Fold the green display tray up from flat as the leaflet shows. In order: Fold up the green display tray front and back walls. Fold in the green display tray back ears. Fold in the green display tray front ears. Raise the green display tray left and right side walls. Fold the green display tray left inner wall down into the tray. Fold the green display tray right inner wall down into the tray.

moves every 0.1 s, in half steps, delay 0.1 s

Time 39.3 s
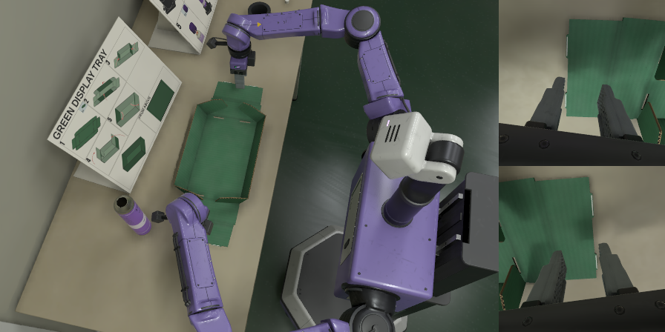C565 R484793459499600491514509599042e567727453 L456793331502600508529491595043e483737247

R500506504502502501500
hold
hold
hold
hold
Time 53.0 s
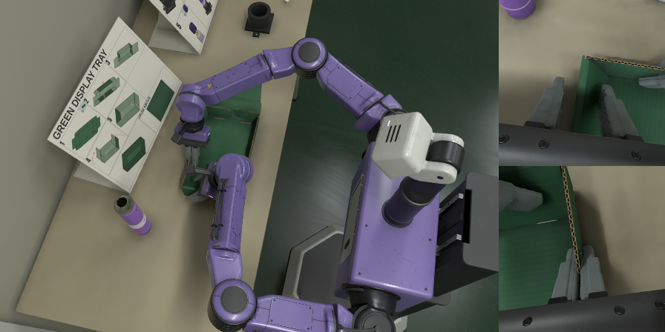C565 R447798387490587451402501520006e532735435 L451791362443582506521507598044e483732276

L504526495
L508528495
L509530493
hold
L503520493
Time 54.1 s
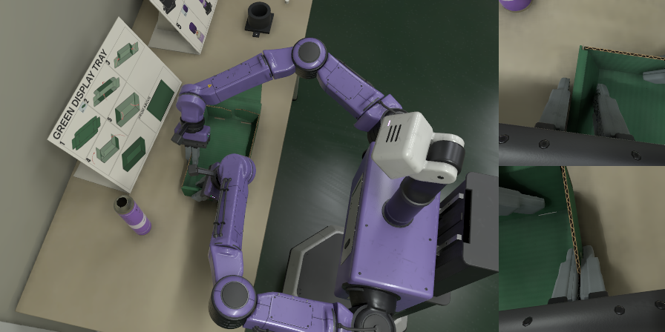C565 R448798386490587451402501520006e532735435 L453794363443582506521508597025e483734277

hold
hold
hold
hold
L500514500489498500500
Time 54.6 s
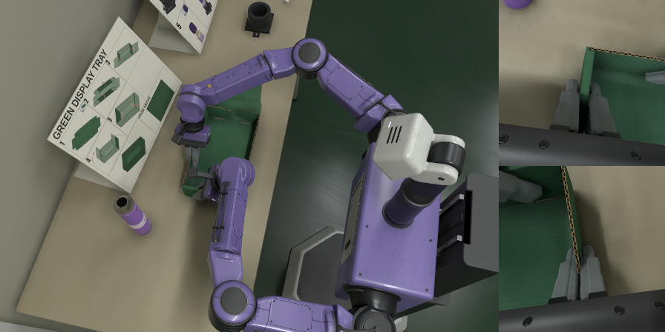C565 R448798386491587451402501520006e532735435 L453794362443582506521507598014e483734276

hold
hold
L500522500494498500507
L500532500
L501540503496498499500
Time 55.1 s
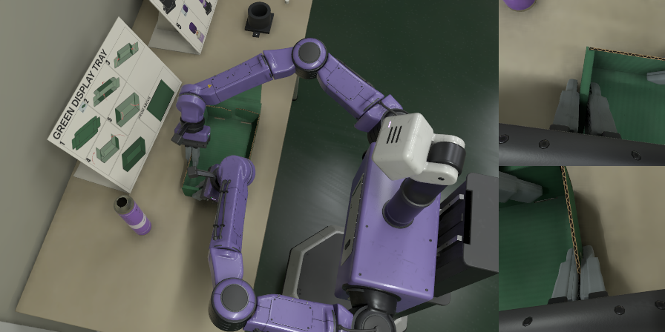C565 R448798386491587451402501520006e532735435 L453795362443582504520509598015e483734277

L501546503499500497507
L501544503501500496500
L499538502
L499530504501500498507
L499526504500500500500
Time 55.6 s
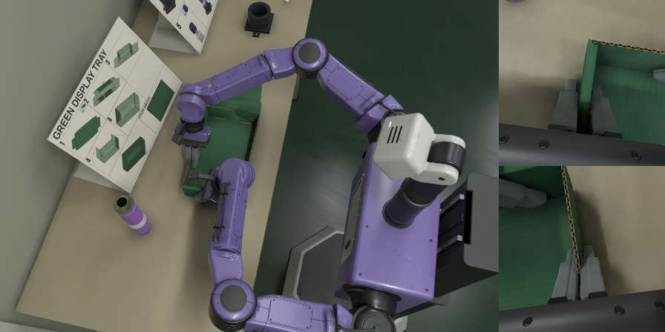C565 R448798386491587451402501520006e532735435 L453798362445583506520507598016e482736277

L499516504502500501500
L497506503503500503500
L497504503503500503500
hold
L497504503500500504507
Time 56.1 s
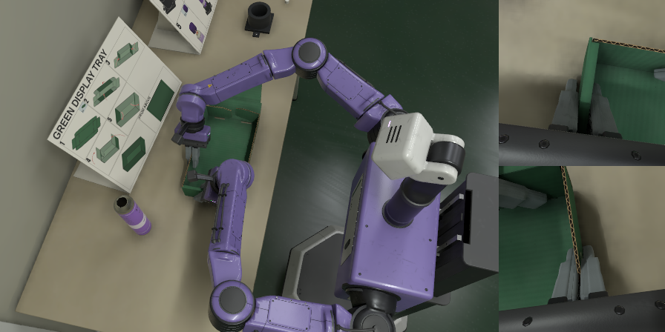C565 R448798387491587451402501520006e532735435 L453799362445584507520505598015e482737276

hold
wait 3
R497502501500500500524
R499494502
R500452504499502502500
R502408511499506502503
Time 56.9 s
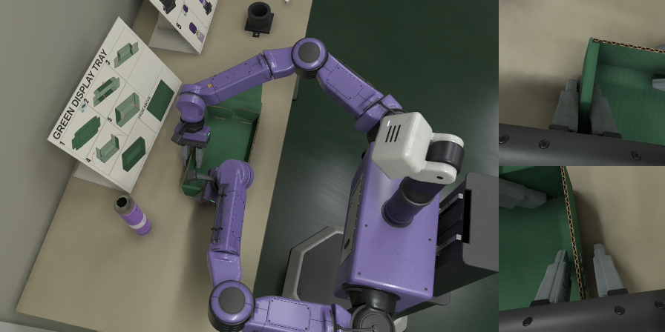C565 R448796387490587451402501520030e533734436 L453799362445584507520505598015e482737276

R509376527500516500500
R515370544500528500505
R524382567500546500500
R533398589500560500506
R540422609500570500500
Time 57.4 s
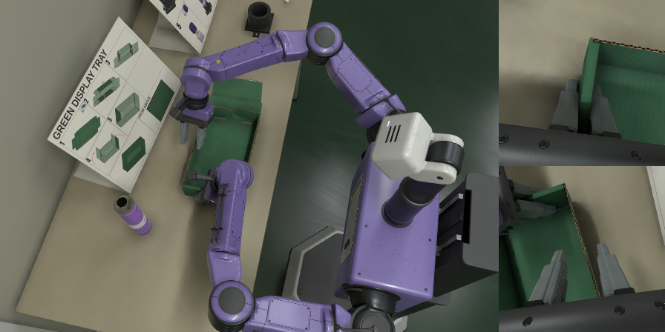C565 R451772397479587455409499542044e544724442 L453799362445583507520505598015e482737276

R543442623498576499506
R544462634498578499500
R545474641497578501506
R544484645499576502500
R543492647499572504505
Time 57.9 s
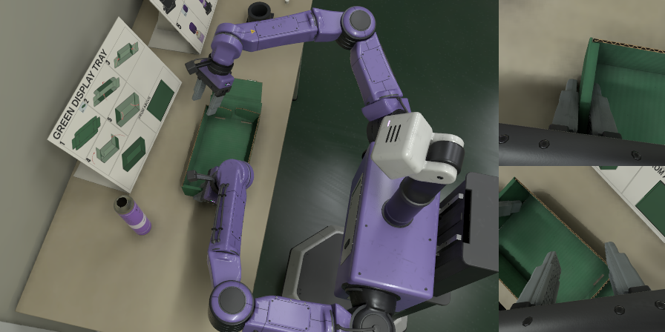C565 R460763423458586471443500582056e566725452 L453799362445583507520505598015e482737276

R541498648499570504500
R540506650499566504505
R540512650500564504500
R538520649500564504506
R537540640500564504500
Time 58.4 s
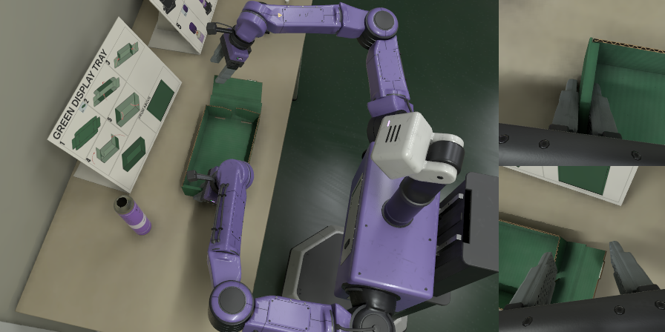C565 R469764453446584493486500599072e581732456 L453799362445583507520505598015e482737276

R534562626500562506500
R525594582500550504500
R514612535501538503500
R503592497
R498552476
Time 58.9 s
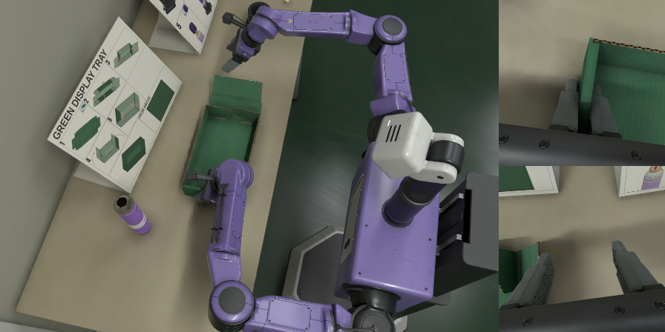C565 R474780468444582511519500598072e588740457 L453799362445583507520505598015e482737276

R493508457
R488480442
R483468425499500502503
R482466416499500502503
R481466414501500503500
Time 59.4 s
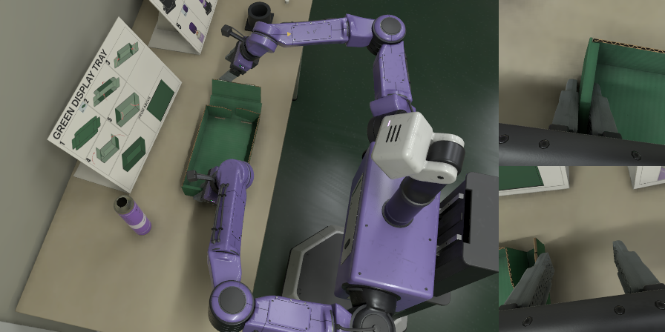C565 R472778458444582512521500598075e587739457 L453799362445583507520505598015e482737276

R481470414502500501503
R483482415
R483498415
R482514423500498500500
R485526432
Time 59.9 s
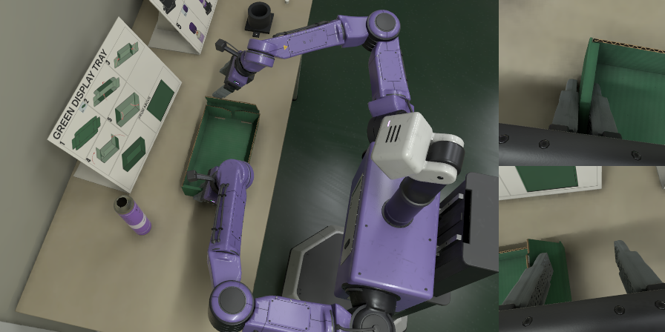C565 R468774440443581513522500598078e580733456 L453799362445583507520505598015e482737276

R490540443
R492548454
R494548466
R496544482
R499540491501498496500
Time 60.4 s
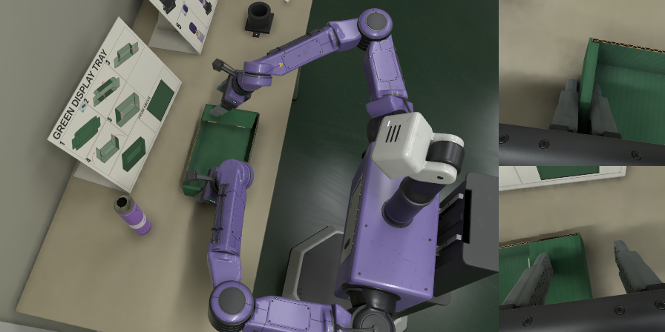C565 R466782431442581513521500598077e575731455 L453799362445583507520505598015e482737276

R501542498502498494495
R501542498507498494500
R500540500508500495487
R499536502511500493500
R500534504511500493485
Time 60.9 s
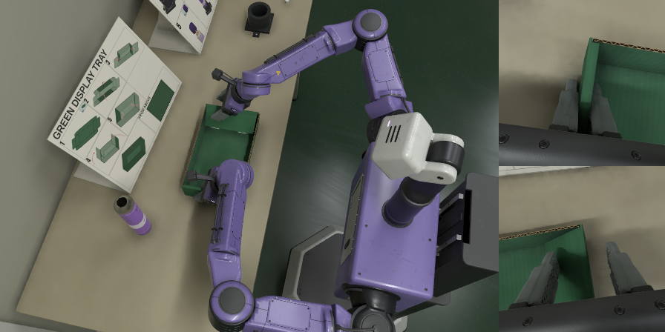C565 R466789430445582515521496598059e572731455 L453799362445583507521505598015e482737276

R500530506511500493500
R502526507510500495486
R505526504
R509526504
R511526504
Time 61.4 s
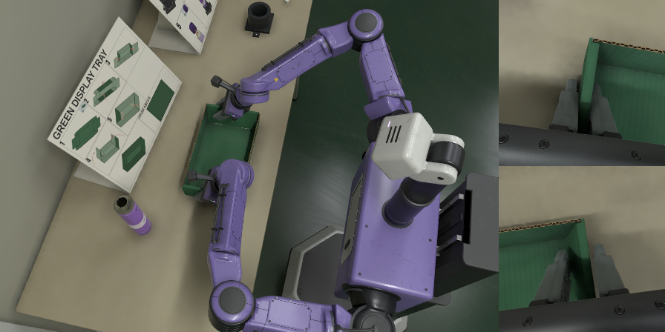C565 R466793430446582519520490597031e570731454 L453799362445583508521505598015e482737276

R509522505
hold
hold
hold
R502512507501502496490
R502510507501502496490
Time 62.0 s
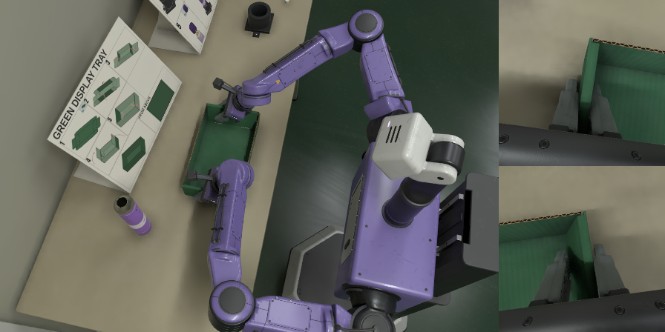C565 R467795430446582519520490597032e571731455 L453799362445583508521505598015e482737276

R502510507501502496490
R502510507503500497490
R502512507506500496490
R502512505508502496490
R502512505508502495490
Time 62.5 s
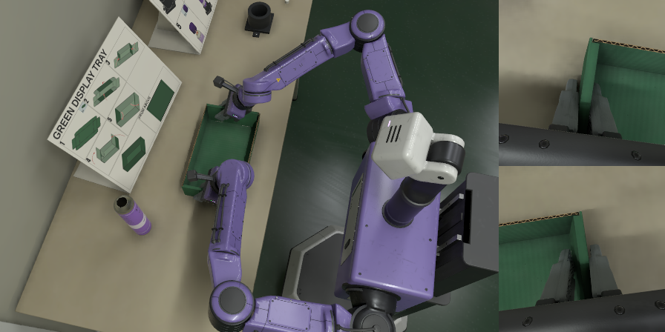C565 R467795430445582517520494598022e572732455 L453799362445583508521505598015e482737276

R502512505508502495490
R500512504508502495490
R501512503510502495490
R501512503510500495491
R501512503510500495491
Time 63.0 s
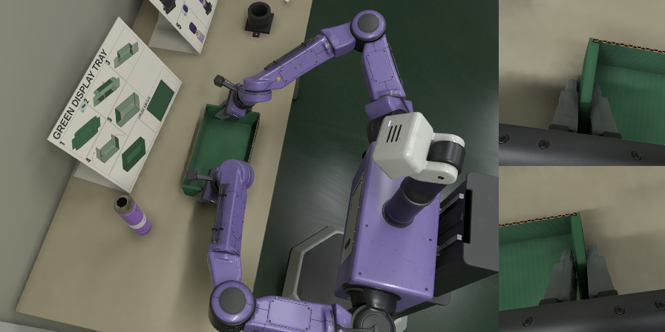C565 R467795431445582516520494598017e572732455 L453799362445583508521505598015e482737275

R499512502510500495491
R499512502510502495492
R501512498508502495493
R501512498508500496493
R499512497506500496493
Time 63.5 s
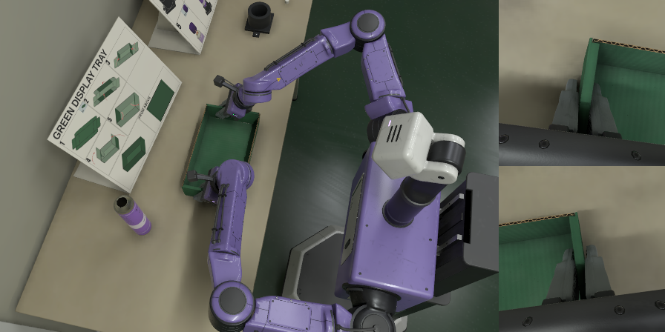C565 R467795431446582518521492598014e572732455 L453798362445583508521505598015e482737275

hold
hold
R499520497504500495507 L499504502499500502500
R499530497 L499506502
R499538497501500496500 L500510500497500503500
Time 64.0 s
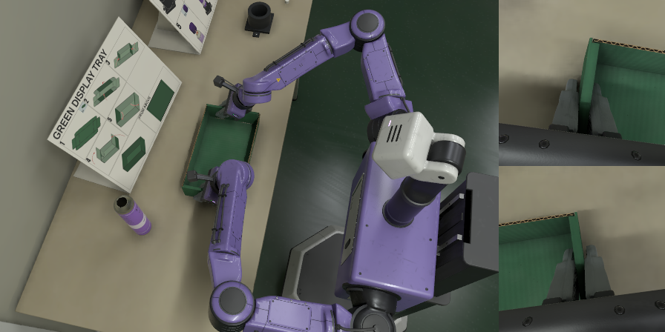C565 R467795431446582519521491597015e571731455 L453798362445583508521505598015e482737275

R499544497499500497507 L500516500492500504500
R499546497 L499520502
R499534497500500500507 L499522502
R499530497500500500500
R497526497499500502500 L499522504499500504500
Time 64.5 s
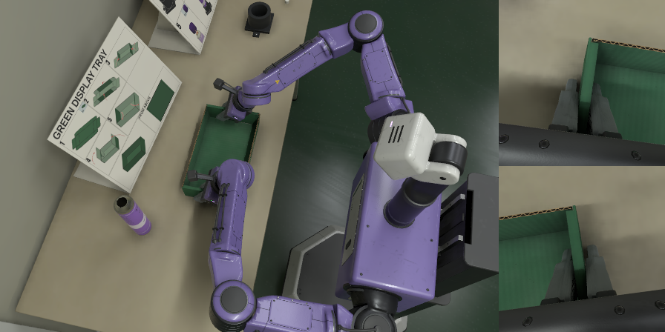C565 R468798431447583518521492598016e570732455 L453799362445583506521506598015e482737276

R497516497497500503500 L499514504501500503500
R495508496 L499506504503500503500
R494506498499500504500
L499504504501500503500
R496506499
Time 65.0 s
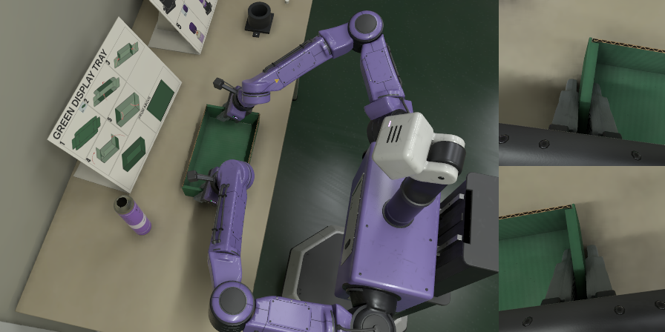C565 R468798430448584515521495598015e571733455 L453799362445583507521505598015e482737275

R496506499503498503507
hold
hold
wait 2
R496496499499498504521 L499494504503500503521
R497480497494498504527 L500478504506500502527
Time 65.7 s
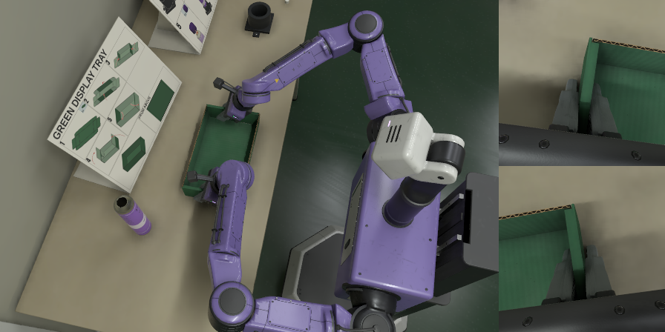C565 R468798431448584515521495598015e571733455 L453799362445583508521505598015e482737275

R501444496492500504500 L506444502509500499500
R510408497491500501505 L513410499508500496506
R526384495487500500500 L526386495511500493500
R537378493482500497507 L538380491517500489506e505462459
R552384492472498496500 L552386487525502484500
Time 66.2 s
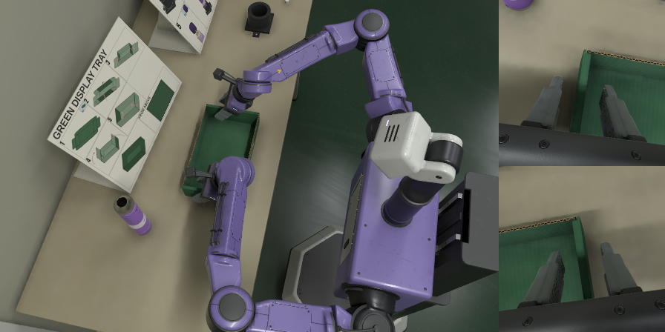C565 R470784430447584510521502598054e578732456 L456784362447584513521498598054e483730270

R566394490462498494506 L567394482534502479506
R584412487449496494500 L583412478544502474500
R593428486443496493500 L591430474548502473500
R573454487455496496500 L570458479540502479500
L538478489
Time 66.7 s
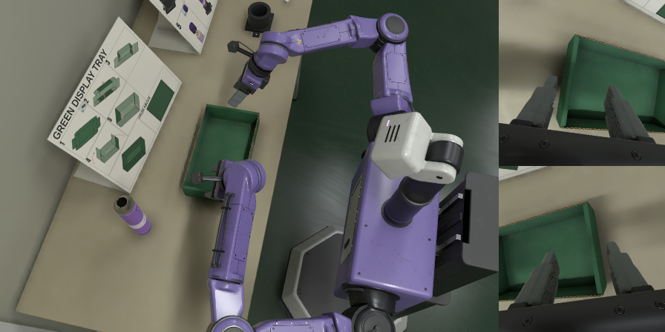C565 R485765427449585483520530593060e592741456 L470765358460584536520470593060e483732254

L514494497
hold
R500500500498500499500
hold
hold
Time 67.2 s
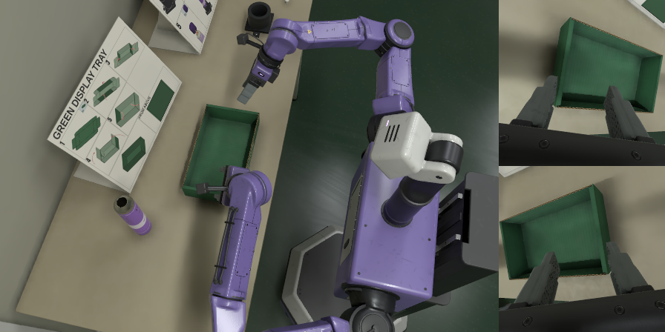C565 R488764427450584476519537591060e593743456 L473764357464583542519462591060e483734252

R500500500
hold
hold
hold
hold
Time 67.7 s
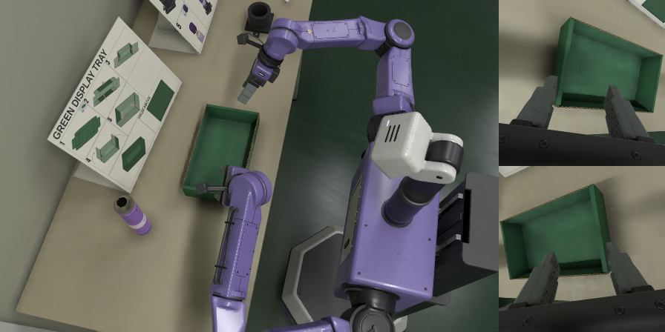C565 R488764427450583476519537591060e593743456 L473764357464583542519462591060e483734252

hold
hold
hold
hold
hold
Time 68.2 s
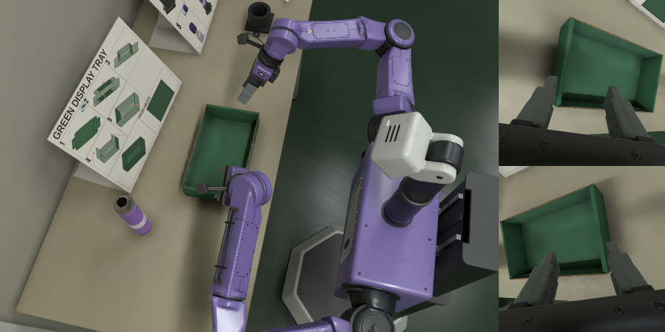C565 R488764427450583476519537591060e593743456 L473764357464583542519462591060e483734252

done
